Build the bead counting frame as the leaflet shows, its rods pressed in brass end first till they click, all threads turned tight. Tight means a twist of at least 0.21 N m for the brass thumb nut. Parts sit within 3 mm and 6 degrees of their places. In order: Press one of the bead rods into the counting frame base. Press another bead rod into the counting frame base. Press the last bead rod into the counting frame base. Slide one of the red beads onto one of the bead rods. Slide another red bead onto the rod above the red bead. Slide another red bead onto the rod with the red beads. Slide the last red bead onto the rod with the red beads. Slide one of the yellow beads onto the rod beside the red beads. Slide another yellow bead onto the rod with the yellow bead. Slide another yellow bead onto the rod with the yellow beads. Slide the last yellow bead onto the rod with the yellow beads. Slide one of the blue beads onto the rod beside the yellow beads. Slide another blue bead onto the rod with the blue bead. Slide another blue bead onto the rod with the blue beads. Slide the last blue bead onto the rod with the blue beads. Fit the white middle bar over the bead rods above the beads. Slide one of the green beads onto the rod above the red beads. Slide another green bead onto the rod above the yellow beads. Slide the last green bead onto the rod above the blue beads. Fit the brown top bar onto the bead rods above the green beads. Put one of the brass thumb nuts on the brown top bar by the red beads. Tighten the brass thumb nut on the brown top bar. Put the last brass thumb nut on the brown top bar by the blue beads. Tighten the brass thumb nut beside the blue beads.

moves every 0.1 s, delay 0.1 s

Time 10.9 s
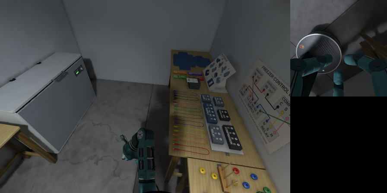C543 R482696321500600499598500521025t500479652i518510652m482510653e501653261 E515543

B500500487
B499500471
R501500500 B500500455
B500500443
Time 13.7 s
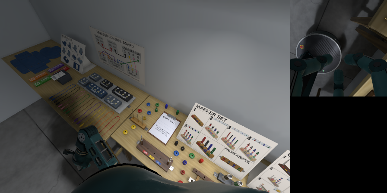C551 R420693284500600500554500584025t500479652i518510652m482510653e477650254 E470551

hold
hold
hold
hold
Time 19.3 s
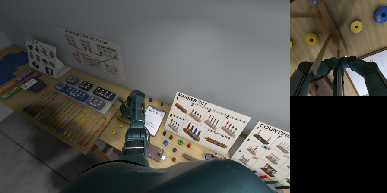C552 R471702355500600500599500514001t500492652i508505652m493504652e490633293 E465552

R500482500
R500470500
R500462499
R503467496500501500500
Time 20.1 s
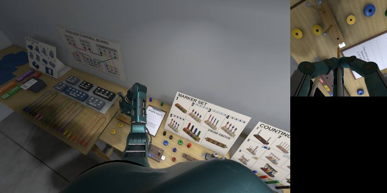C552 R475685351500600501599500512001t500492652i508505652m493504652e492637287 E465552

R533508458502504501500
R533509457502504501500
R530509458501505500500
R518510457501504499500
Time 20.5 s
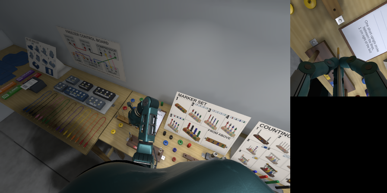C552 R491689331498600504600501504001t500492652i508505652m493504652e497648264 E465552

R503510459
R487508471497499499500
R478505485495497499500
R483507494496497499500
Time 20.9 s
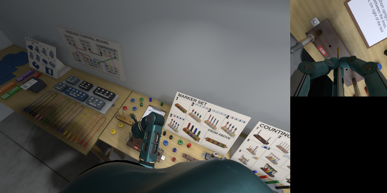C552 R492692317499600504600501502001t500492652i508505652m493504652e495651253 E465552

R493510498498498499500
R499508499499499500500
hold
hold
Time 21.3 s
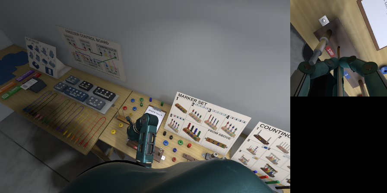C552 R487695315501600500600499506001t500492652i508505652m493504652e494651252 E465552

R500499500
hold
hold
hold
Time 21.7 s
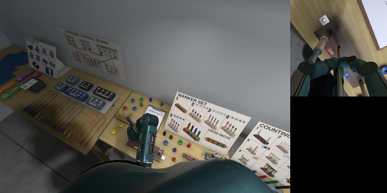C552 R487695315500600500600500506001t500492652i508505652m493504652e494651252 E465552

R500499501
hold
hold
hold
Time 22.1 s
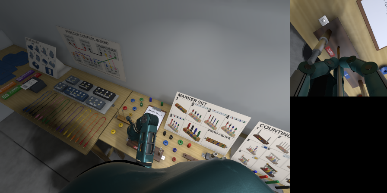C552 R487695315500600500600500506001t500492652i508505652m493504652e494651253 E465552

R500503500
R501505499
R501506499
R501507499
R500506500
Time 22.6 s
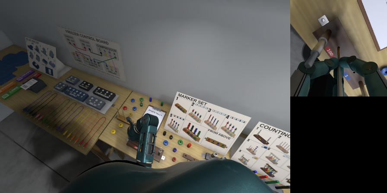C552 R488697315500600500600500506001t500492652i508505652m493504652e494651252 E465552

R500505500
R500503500
hold
hold
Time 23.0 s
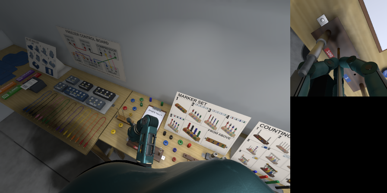C552 R488699315500600500600500506001t500492652i508505652m493504652e494651252 E465552

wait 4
R500500499
hold
hold
hold
R500504500
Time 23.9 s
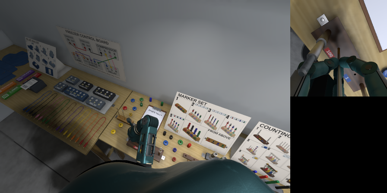C552 R488699315500600500600500506001t500492652i508505652m493504652e494651251 E465552

R500508500
R500509499
R500508499
R500511498
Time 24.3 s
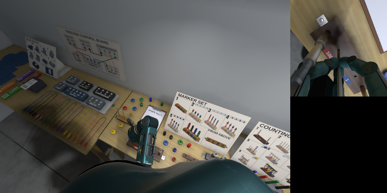C552 R488701315500600501600500506000t500492652i508504652m493504652e494651251 E465552

R500512497
R500511497
R500509498
R500504499
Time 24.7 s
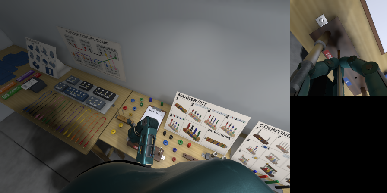C552 R488702315500600501600500506000t500492652i508505652m494504651e494651251 E465552

R500500499
R500496500
R500494500
R500494500
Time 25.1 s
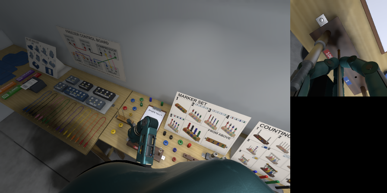C552 R488701314500600500600500506001t500492652i509505652m494504652e494651251 E465552

hold
hold
hold
R500497500t500506497i492495495m507496495
Rt500499500i499500500m501500500
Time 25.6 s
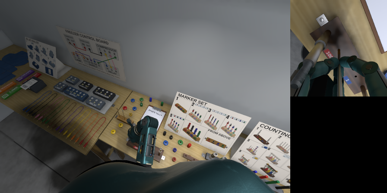C552 R488701314500600500600500506001t500492652i509505653m493504652e494651251 E465552

R500497500i501500500m499500500
Rt500499500i501501500m499501500
Rt500498499i502501499m499501499
Rt500497499i502501499m498501499
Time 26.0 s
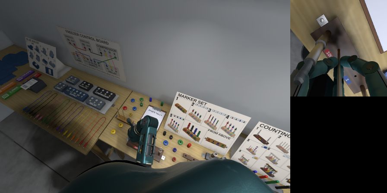C552 R487700315500600500600500506005t500489653i511506653m492505652e494651251 E465552

R500501500t500492500i507504500m492504500
Rt500491500i507504500m491505500
Rt500493501
hold
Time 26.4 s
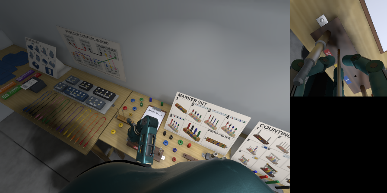C552 R488701315500600500600500506018t500482652i516509653m486508652e494651251 E465552

R500496500m498501501
R500489500
R501483499
R503481497501501500500
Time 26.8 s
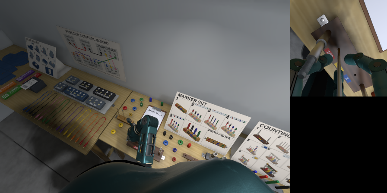C552 R487698315500600500600500506025t500479653i518510652m482510652e494651252 E465552

R508483488504504500500
R515489474507506500500
R514490466508506499500
R505485467508505498500
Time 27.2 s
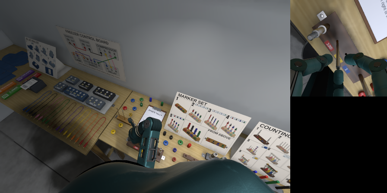C552 R491692309500600506600500501025t500479653i518510652m482511653e493652244 E465552

R492477478507503498500
R479468494506502498500
R472466511504500499500
R471471526502499500500
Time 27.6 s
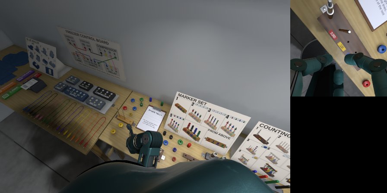C552 R487679301504598518600497495025t500479653i518510652m482511653e491652234 E465552

R473479537500498500500
R474486543498497501500
R477492546496497501500
R480497548495496501500
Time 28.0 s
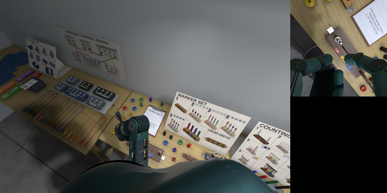C552 R477672315504598518600497498025t500479653i518510652m482511653e492652249 E465552

R482501550495496501500
R484505550495496501500
R486508549495496501500
R486510549495495501500
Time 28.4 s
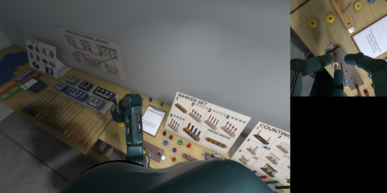C552 R469672336502600509600498503025t500479653i518510652m482511653e489645273 E465552

R487510546495496501500
R488510541496497501500
R491509530498497501500
R495508517
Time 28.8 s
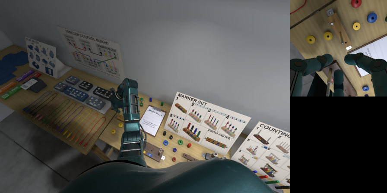C552 R463676355501600501600499509025t500479653i518510652m482511653e486633292 E465552

R498506508500499501500
R500503502
hold
hold
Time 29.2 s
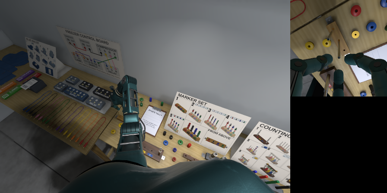C552 R461679360500600499599500511025t500479653i518510652m482511653e486629297 E465552

hold
R500508501
R500517502
R500530501
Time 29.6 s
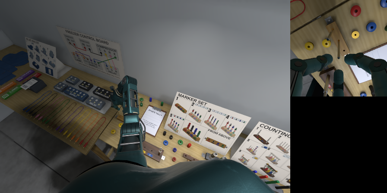C552 R461680360500600500599500511025t500479653i518510652m482511653e486629297 E465552

R500539501t500504500i498499500m503498500
R500539500t500503499i497499499m503498499
R500532500t500507497i492496496m508495496
R500523500501500500500t500501500i499500500m501500500
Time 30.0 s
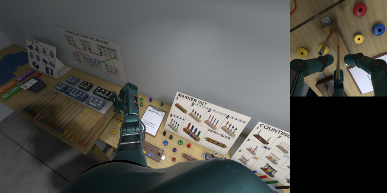C552 R461695361500600499599500511021t500482653i517510652m484509653e486628298 E465552

R500514500t500504499i496498499m505497498
R500506500t500507497i493496496m508495496
Rt500499501i501501501m499501501
R500500500t500501500i498499500m502499500
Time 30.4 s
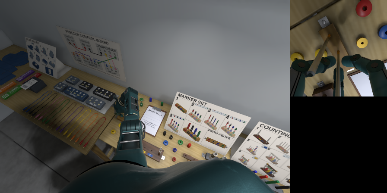C552 R461702361500600500599500511009t500487650i511507650m490506650e486627299 E465552

Rt500504498i494497497m506497497
Rt500510495i488493493m512493493
Rt500498502i503502503m497502503
Rt500498502i502501502m498501502
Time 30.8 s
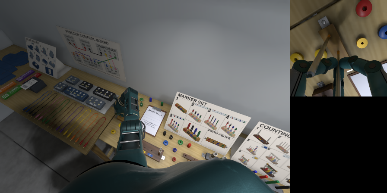C552 R461702361500600500599500511002t500490650i508505649m493504649e486627299 E465552

Rt500503499i496498498m504498498
Rt500510495i488493493m512493493
hold
hold
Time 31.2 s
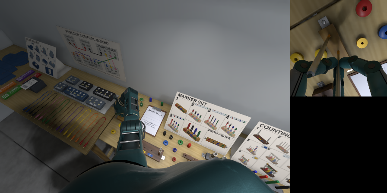C552 R461702361500600500599500511002t500490650i508505649m493504649e486627299 E465552

Rm509495495
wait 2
R500492500
R500482500
R500469500
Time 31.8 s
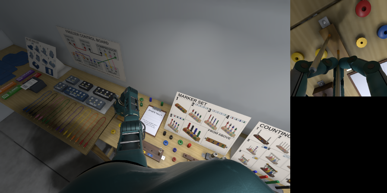C552 R461700361500600500599500511001t500490650i508504650m494504650e486628298 E465552

R500459499
R504462495499503500500
R510471490499508500500
R522481478499516500500
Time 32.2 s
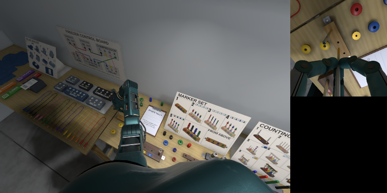C552 R463684359500600500600500508001t500490650i508504650m494504650e486630296 E465552

R532487466499523499500
R539489456500529499500
R543488452500532500500
R543488450500532500500
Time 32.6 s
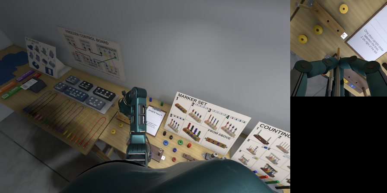C552 R479677341500600501594500466001t500490650i508504650m494504650e493645274 E465552

R542489450499532499500
R538491449499531499500
R533494450500530499500
R523499455500525500500
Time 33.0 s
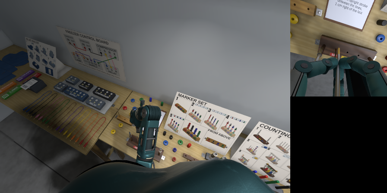C552 R494673322500600501573500432001t500490650i508504650m494504650e495650258 E465552

R512506464499519500500
R505521479499511500500
R502535492
R501541499
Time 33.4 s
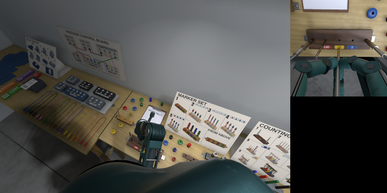C552 R498679310499600501555501417001t500490650i508504650m494504650e492652240 E465552

R501540501
R500530500
R500518499
R500508499
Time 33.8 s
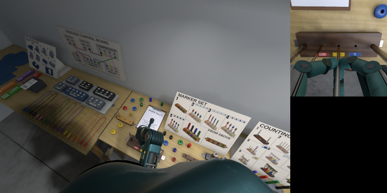C552 R499694309500600500555500417001t500490650i508504650m494504650e490652233 E465552

hold
hold
R500500501
hold
R500501501
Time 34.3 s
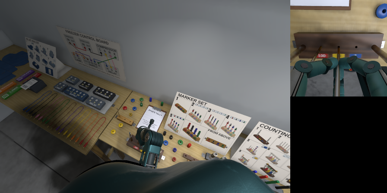C552 R499695309500600500555501417001t500490650i508504650m494504650e490652233 E465552

R500503501
R500505501
R500506501
R500506500i491494495m509494494
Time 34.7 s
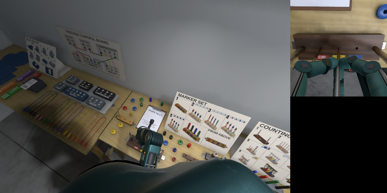C552 R499697310500600500555500417001t500490650i508504650m494504650e490652233 E465552

R500504500
R500503499
Ri491494494
Ri492494494m508494494
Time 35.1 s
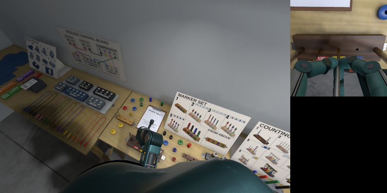C552 R499698310500600501555501417001t500490650i508504650m494504649e490652233 E465552

Ri492494494m508494494
Ri492494495m508494495
R500500499i492494495m508494495
R500497499i492494495m508494495
R500495500i492493495m509494495
R500494501i492493495
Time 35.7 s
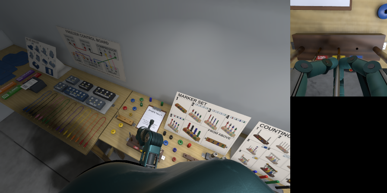C552 R499697310500600501555501417001t500490650i508505649m494504649e490652233 E465552

R500496500i491493495
R500498500i491493495m509494494
Ri491493495m509494494
Ri491493494m509494494
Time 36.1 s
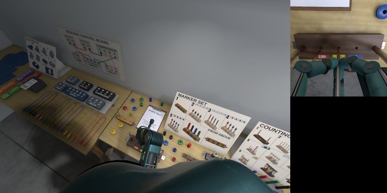C552 R499696310500600501555501417001t500490650i508504650m494504650e490652233 E465552

Ri491493494m509494494
R500502499i491493494m509494494
R501505499i492493494m509494494
R501506499i492493494m509494494
R500506499i492493494m509494494
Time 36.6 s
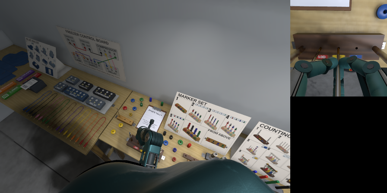C552 R499697310500600501555500417001t500490650i508504650m494504650e490652233 E465552

Ri492493494m509494494
Ri492493494m509494494
R500500500i492493494m509494494
Ri492493494
R500501500i492493495m509494494
R500504500i492493495m509494494
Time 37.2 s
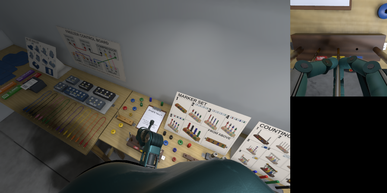C552 R499698309500600501555501417001t500490650i508504650m494504650e490652232 E465552

R500507500i492493495m509494494
R500508499i491492494m509494494
R500508499i491492494m509494494
R500508498i492492494m508494494
